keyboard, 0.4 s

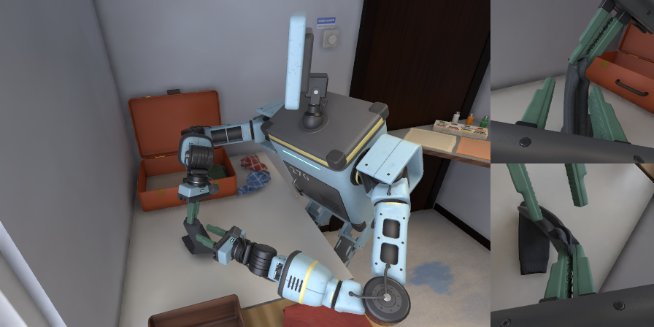R -194 599 684, -20 93 -31, -50 -37 -78, 4. L -149 625 646, -85 0 53, 53 3 85, 40. Base. Camera 773, -2 50 86, 100 3 0

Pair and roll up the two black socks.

R> d22 s14 x4
